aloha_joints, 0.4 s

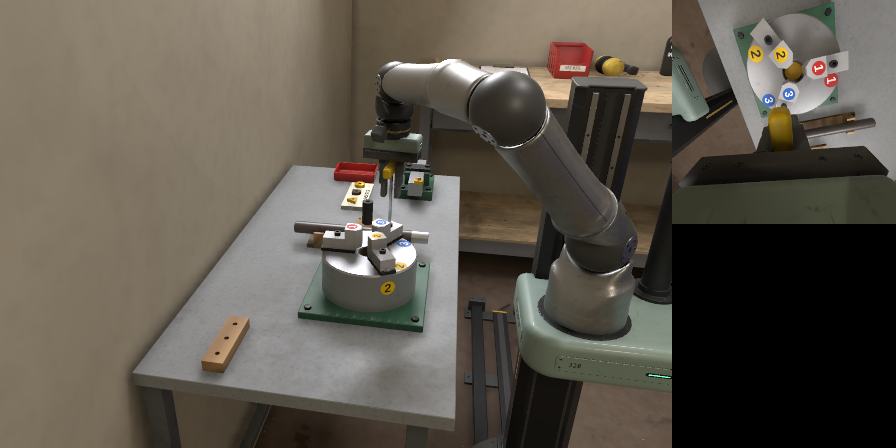R joints 41 46 -99 113 47 81 33, -84 -388 216, 2 0 -100, -12 -99 0, 17. Torso joints 418. Base. Camera 1021 -273 677, -88 -18 -44, -20 98 0
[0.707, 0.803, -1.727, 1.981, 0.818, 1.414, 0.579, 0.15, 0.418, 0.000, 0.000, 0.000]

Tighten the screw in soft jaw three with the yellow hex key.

[0.762, 1.019, -1.849, 1.988, 0.977, 1.579, 1.387, 0.00, 0.417, 0.000, 0.000, 0.000]
